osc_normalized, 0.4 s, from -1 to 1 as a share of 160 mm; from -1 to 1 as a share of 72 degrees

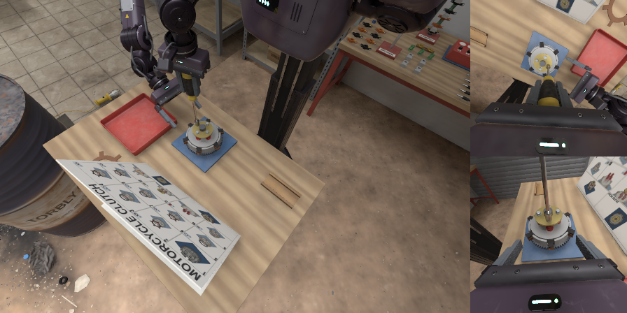R 337 -178 936, 1 84 -54, 100 -1 0, 110. L 343 -115 1105, -1 -1 -100, 35 -94 1, 29. Base. Camera 611 255 1539, -38 -28 -88, -65 76 4

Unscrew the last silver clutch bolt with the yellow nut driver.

[0.000, 0.000, 0.000, 0.000, 0.000, 0.000, -1.00, -0.010, 0.010, 0.000, -0.007, -0.002, 0.676, 1.00, 0.000, 0.000, 0.000]
